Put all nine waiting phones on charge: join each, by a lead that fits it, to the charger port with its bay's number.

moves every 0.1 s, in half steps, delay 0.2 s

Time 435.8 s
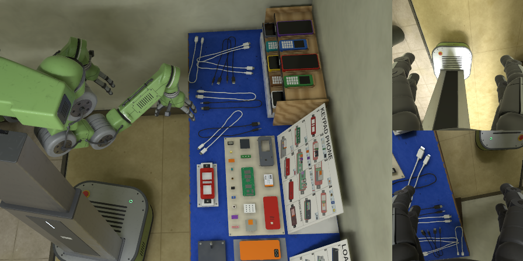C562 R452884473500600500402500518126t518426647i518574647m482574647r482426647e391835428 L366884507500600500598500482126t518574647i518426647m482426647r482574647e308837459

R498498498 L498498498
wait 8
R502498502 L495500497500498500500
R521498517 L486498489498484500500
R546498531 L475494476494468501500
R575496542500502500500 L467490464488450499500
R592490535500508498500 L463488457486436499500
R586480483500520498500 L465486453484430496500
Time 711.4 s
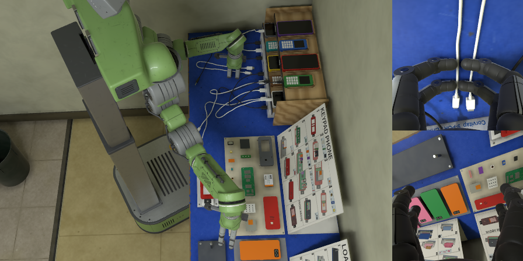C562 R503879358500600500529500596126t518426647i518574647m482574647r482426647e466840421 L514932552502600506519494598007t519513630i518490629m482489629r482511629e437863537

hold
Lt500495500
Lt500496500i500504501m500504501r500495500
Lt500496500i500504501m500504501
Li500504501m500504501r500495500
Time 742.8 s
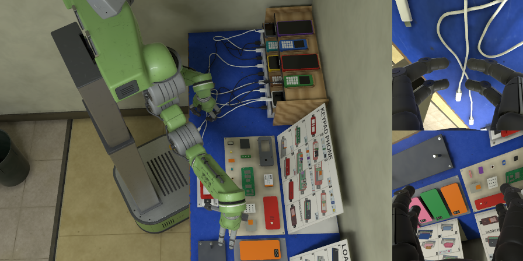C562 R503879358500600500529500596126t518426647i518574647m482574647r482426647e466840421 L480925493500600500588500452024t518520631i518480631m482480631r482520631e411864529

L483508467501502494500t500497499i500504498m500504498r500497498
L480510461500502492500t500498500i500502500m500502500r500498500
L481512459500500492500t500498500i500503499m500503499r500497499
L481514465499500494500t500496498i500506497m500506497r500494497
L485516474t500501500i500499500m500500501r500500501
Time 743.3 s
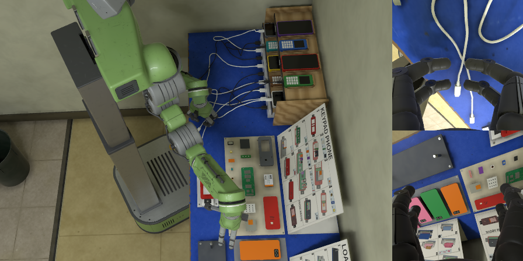C562 R503879358500600500529500596126t518426647i518574647m482574647r482426647e466840421 L476927485506600501587496452018t518517630i518483630m482483630r482517630e410865529

L491518486498500498500i500498501m500498501
L495520495t500502501r500503502
hold
Lr500501500
L498504502t500494500i500504500m500503501r500495500
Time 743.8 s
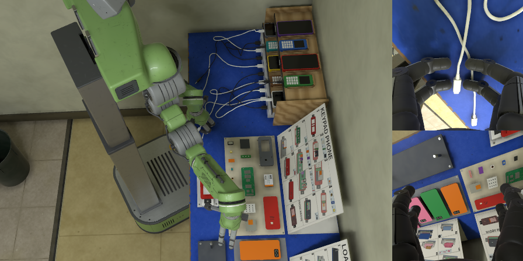C562 R503879358500600500529500596126t518426647i518574647m482574647r482426647e466840421 L474931481508600501587494452018t518517630i518483630m482484629r482516630e410866529

hold
Li500504500r500495500
Lt500497500i500504500m500503501r500495500
Lt500498501i500504500m500499501r500501500
Lt500497501i500504500r500501500
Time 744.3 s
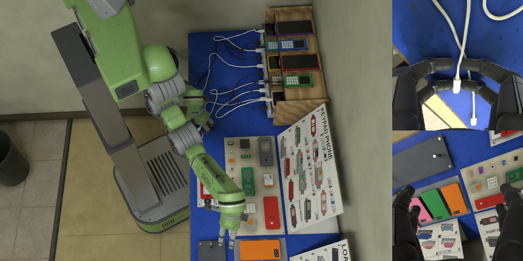C562 R503879358500600500529500596126t518426647i518574647m482574647r482426647e466840421 L475931480508600500587493452008t518511630i518488630m482486629r482512631e410866529

L497506503t500497501i500505501
Lt500501500
Li500505500m500499501
Li500506499
Li500506500
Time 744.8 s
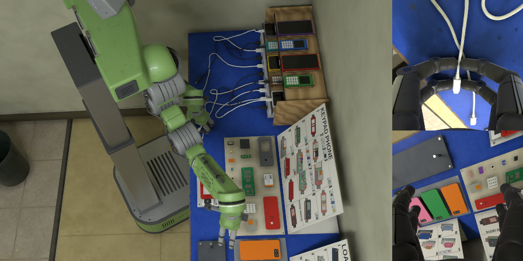C562 R503879358500600500529500596126t518426647i518574647m482574647r482426647e466840421 L475931480508600500587493452001t518511630i518493631m482486629r482513631e410866529

Li500501499m500499501
Lt500497499i500504497m500503499r500495498
Lt500495497i500508494m500507497r500491495
Lt500493497i500510493m500509496r500489494
hold
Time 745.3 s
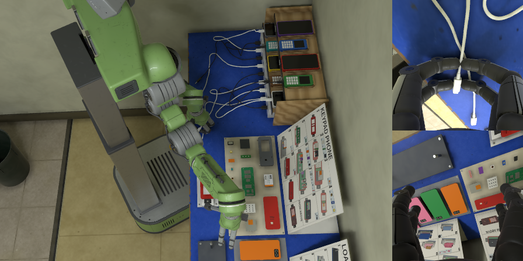C562 R503879358500600500529500596126t518426647i518574647m482574647r482426647e466840421 L475931480508600500587493452000t518511629i518496630m482487629r482512630e410866529

L497496503
L497484503r500491496
L497466503i500510494
L500452502
L500460502
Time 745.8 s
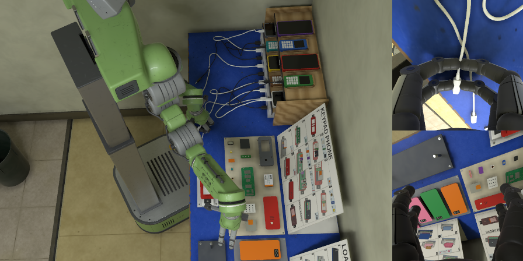C562 R503879358500600500529500596126t518426647i518574647m482574647r482426647e466840421 L474928481508600500587494452000t518509629i518497630m482487629r482511629e410865529

L498480502t500494497m500509496r500491495
hold
hold
hold
hold
L496476518500490500500t500491495i500515490m500514493r500486492
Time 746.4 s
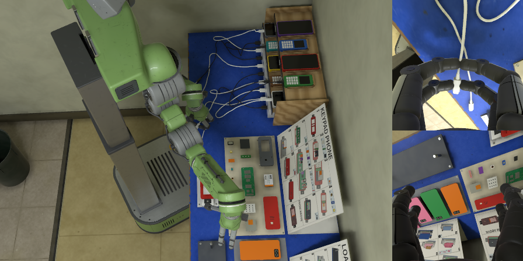C562 R503879358500600500529500596126t518426647i518574647m482574647r482426647e466840421 L474922481508600500587494452000t518509629i518497630m482487629r482511629e410864529

L492448537500478500500t500489493i500518487m500517490r500483489
L487428557500464500500i500519486m500517490r500482489
L486418573500454500500t500489493m500518490
L491420584502444502500
L498428592502436502500
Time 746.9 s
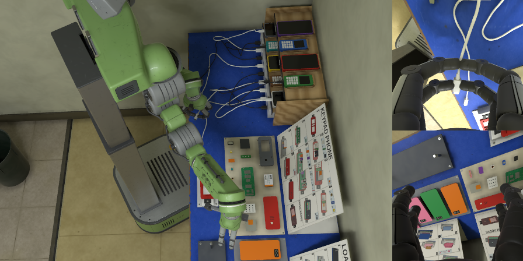C562 R503879358500600500529500596126t518426647i518574647m482574647r482426647e466840421 L472908492508600501596493474000t518508629i518497630m482488629r482510629e404861533

L504434593502432500500
L507440594502430500500r500482489
L513450589502430502500
L520460583502428502500
L530472575502426500500
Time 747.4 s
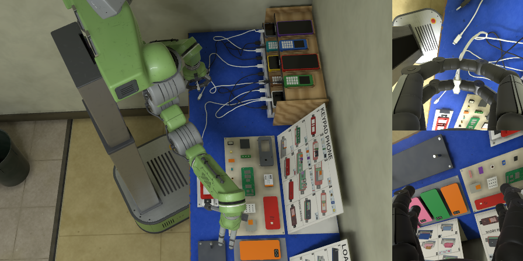C562 R503879358500600500529500596126t518426647i518574647m482574647r482426647e466840421 L474891516505600505593494536000t518508629i518497630m482488629r482510629e401855534

L538482568502426500500
L548492560502428500500
L556500554502430500500
L571512549502432500500
L585524542502436500500
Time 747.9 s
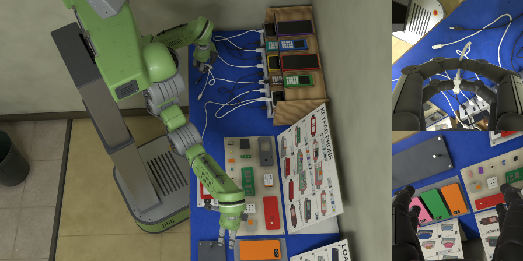C562 R503879358500600500529500596126t518426647i518574647m482574647r482426647e466840421 L485887534500600507550494587000t518508629i518497630m482488629r482510629e414852532

L595534532500448498500
L600542521500462498500
L603544515499470496500
L602544511497474493500
L599540506494480490500
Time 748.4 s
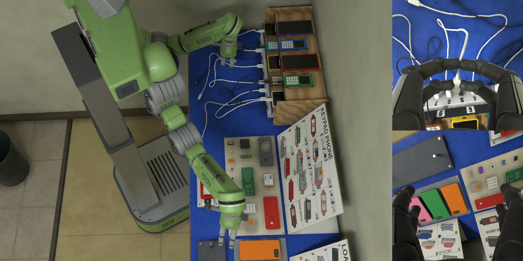C562 R503879358500600500529500596126t518426647i518574647m482574647r482426647e466840421 L511897541495600506507495600000t518508629i518497630m482488629r482510629e440857534

L592532500492486488500
L574520500492492488500
L549508499496496491500
L523502499
L506498499
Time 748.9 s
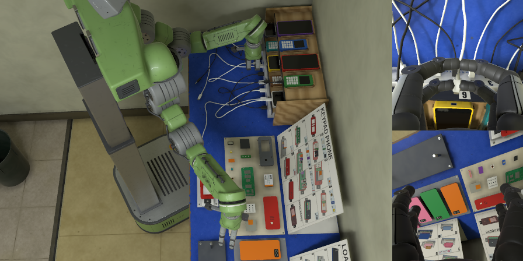C562 R503879358500600500529500596126t518426647i518574647m482574647r482426647e466840421 L534905542500600500494500600000t518508629i518497630m482488629r482510629e457853536

hold
hold
hold
hold
hold
L507496497499498506500
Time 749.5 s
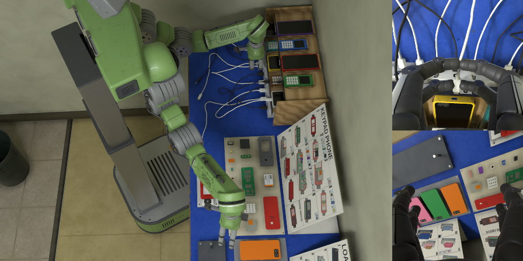C562 R503879358500600500529500596126t518426647i518574647m482574647r482426647e466840421 L535905542502600500494500600000t518508629i518497630m482488630r482510629e458853536

L515494495500498510500
L517494498
L510500500500500502500
L506502501
L506502501
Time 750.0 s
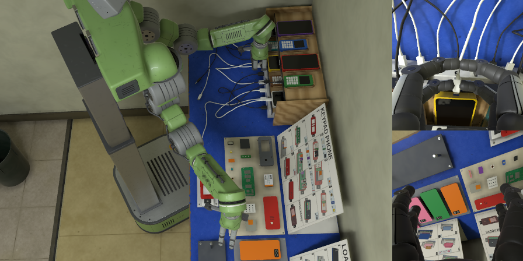C562 R503879358500600500529500596126t518426647i518574647m482574647r482426647e466840421 L538905541496600500493500600000t518508629i518497630m482488630r482510629e463849536

Lm500518489
hold
hold
L500498502494500499500
L502498502490498500500
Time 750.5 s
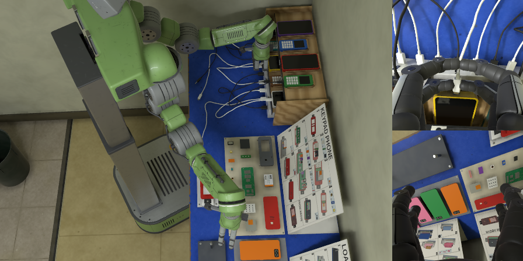C562 R503879358500600500529500596126t518426647i518574647m482574647r482426647e466840421 L539905541497600500493500600000t518508629i518497630m482488630r482510629e464848536

L504500501
L504498501496498499500
hold
hold
L506498501502500500500
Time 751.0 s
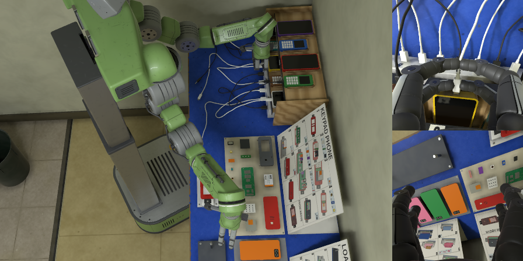C562 R503879358500600500529500596126t518426647i518574647m482574647r482426647e466840421 L539905541497600494491505599000t518508629i518497630m482488630r482510629e465847538

L512496503
L514496501504500499500
L516496502504500499500
hold
hold
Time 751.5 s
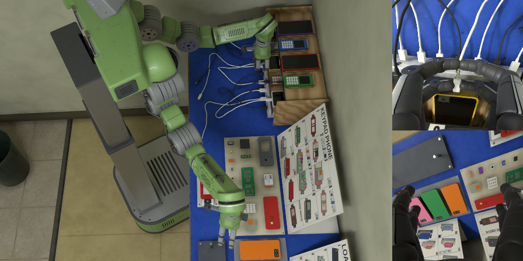C562 R502879358500600500529500596126t518426647i518574647m482574647r482426647e466840421 L541905541497600497491503600000t518508629i518497630m482488629r482510629e467846537

hold
hold
L500498502
L493500505
Lt500494496i500511491m500512493r500487493
L495500503t500503499i500497497m500502498r500499498
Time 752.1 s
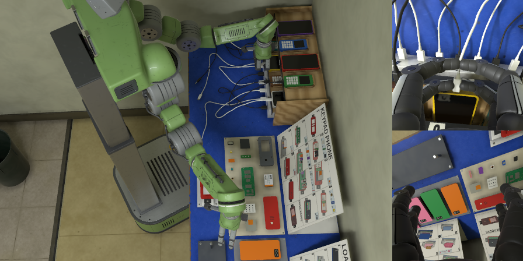C562 R503879358500600500529500596126t518426647i518574647m482574647r482426647e466840421 L541905541497600497491503600000t518508629i518497630m482488629r482510629e466847537

Lt500509502i500486500m500495501r500507501
Lt501510502i500484501m500494501r500508501
L496500501t501508502i500486502m500494502r500508502
Lt500503500i500495501m500497501r500503501
Lt499500500
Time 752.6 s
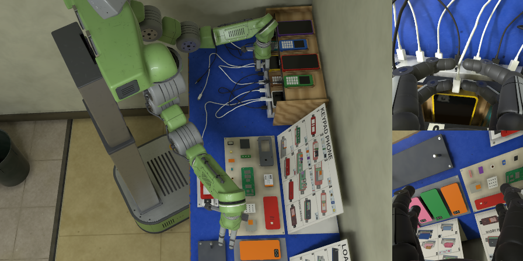C562 R503879358500600500529500596126t518426647i518574647m482574647r482426647e466840421 L541905542497600497491503600017t519517631i518484630m482483630r482516630e465847537

L496494499t500499500i500501500m500501500r500499500
L492476500i500501500
L485456501500502500500t500502500i500499500m500498500r500502500
L478442505500510500500
L471434510500524500500
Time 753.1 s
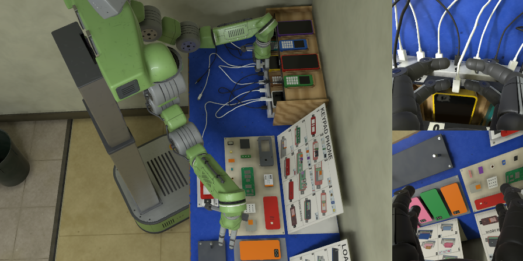C562 R503879358500600500529500596126t518426647i518574647m482574647r482426647e466840421 L540902542497600497492503600020t519518631i518482631m482482631r482518631e464847537

L456440515500546500500i500499500
L438458521502564500500
L429496525502574500500
L426528526502580500500
L427544524500582502500
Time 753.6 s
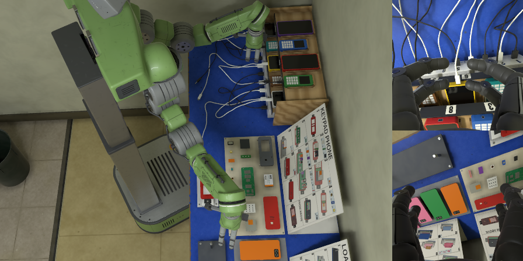C562 R503879358500600500529500596126t518426647i518574647m482574647r482426647e466840421 L529889545498600499530501595024t518520631i518480631m482480631r482520631e454850538

L431544523500582500500
L432546521500582500500
L434546520500580500500
L432546518500580500500
L433544516500580498500
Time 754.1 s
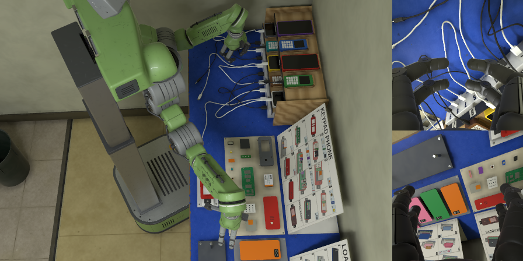C562 R503879358500600500529500596126t518426647i518574647m482574647r482426647e466840421 L510900551499600501588501548024t518520631i518480631m482480631r482520631e435858538

L435544516500580500500
L435544514500580500500
L434546512498580500500
L437550508498576500500
L452556505500560500500
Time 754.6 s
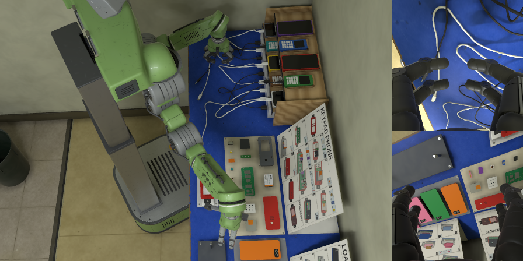C562 R503879358500600500529500596126t518426647i518574647m482574647r482426647e466840421 L492913555500600501597500474024t518520631i518480631m482480631r482520631e417862535

L466558505500540500500
L483538502500518500500
L494514501
hold
hold
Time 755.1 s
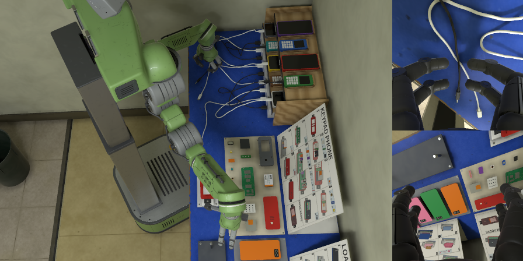C562 R503879358500600500529500596126t518426647i518574647m482574647r482426647e466840421 L483925556500600500579500438024t518520631i518480631m482480631r482520631e410864533

L487504487500502500500t500497500i500503500m500503500r500497500
L478510470500504500500t500498499i500502499m500503499r500498499
L473512463500504500500t500496498i500506497m500506497r500495497
L473512465t500501500i500501500m500501500r500499500
L476514470498502500500t500499499i500503499m500503499r500496499
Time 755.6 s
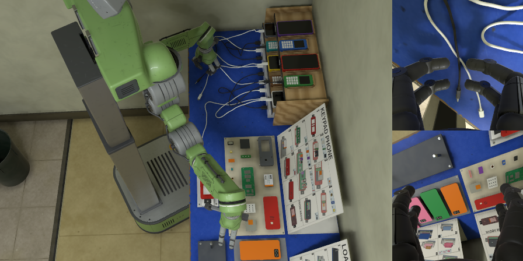C562 R503879358500600500529500596126t518426647i518574647m482574647r482426647e466840421 L481926552500600500578500437020t518518630i518482630m482482630r482518630e405865532

L483518478498504500500t500500501i500500501m500500501r500500501
L491520488t500499500i500502500m500502500r500499500
L495520495t500496499i500505498m500506498r500495498
Lt500499500i500501500m500501500r500499500
Lt500500502i500498501m500498501r500501501
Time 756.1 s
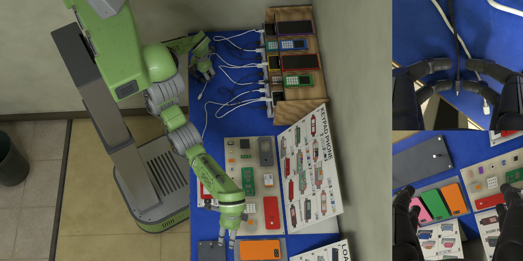C562 R503879358500600500529500596126t518426647i518574647m482574647r482426647e466840421 L476931546500600500576500435015t518517629i518485630m482485630r482515629e401865531

L493506503r500503502
Lt500499502i500501501m500502501r500499501
Li500504501m500504501r500496501
Lt500501501m500505500
Lt500501501i500505500m500505500r500495500
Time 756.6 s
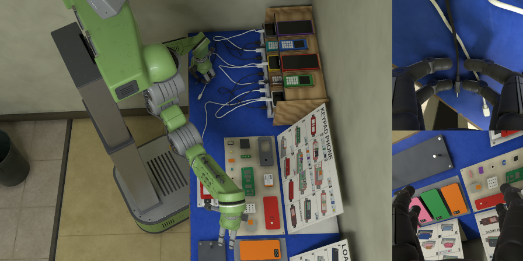C562 R503879358500600500529500596126t518426647i518574647m482574647r482426647e466840421 L477931546501600500576499435014t518515629i518486630m482486631r482514630e400865531

Li500505500m500502500r500498500
Li500505500m500499500r500500499
Li500505500m500499500
Li500505500
Li500505500
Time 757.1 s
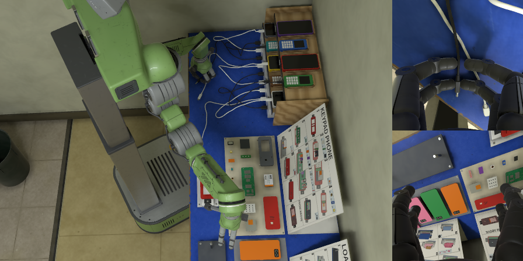C562 R503879358500600500529500596126t518426647i518574647m482574647r482426647e466840421 L476931546501600500576499435007t518516629i518493631m482489631r482512631e400865531

Lt500500502i500501500m500501500
Lt500497500i500503497m500504498r500496498
Lt500495499i500506495m500508496r500492496
Lt500493498i500509494m500511494r500489495
hold
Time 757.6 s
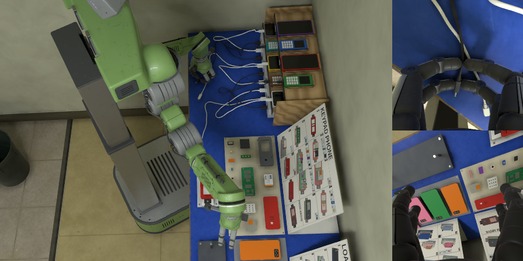C562 R503879358500600500529500596126t518426647i518574647m482574647r482426647e466840421 L476931546501600500576499435001t518515629i518498630m482490630r482512630e400865531

L495504503t500494499r500490495
L495492503r500490495
L495478503i500508495m500511495
L498460502t500494498r500489495
L500452500i500509494
